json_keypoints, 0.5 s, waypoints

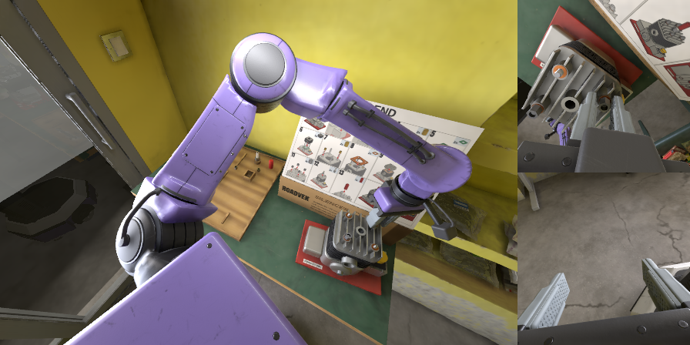R -101 -287 486, -82 0 -57, 0 100 0, 94. L 479 13 1030, 0 0 -100, 80 -60 0, 21. Base. Head 48 50. Camera 102 57 1489, 43 47 -77, 74 -68 0
{"right": {"points": [-1.9, -287.0, 554.6, -100.5, -343.9, 486.1, -100.5, -229.9, 486.3]}, "left": {"points": [479.9, 13.0, 1149.9, 495.7, 1.0, 1029.8, 463.1, 25.7, 1030.0]}, "base": [0.0, 0.0, 0.000], "head": [0.829, 0.872]}

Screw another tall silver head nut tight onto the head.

{"right": {"points": [-2.2, -287.0, 554.6, -100.7, -343.9, 486.1, -100.8, -229.9, 486.2]}, "left": {"points": [479.9, 13.1, 1149.9, 487.4, 7.4, 1029.8, 471.5, 19.5, 1029.9]}, "base": [0.0, -0.1, 0.000]}
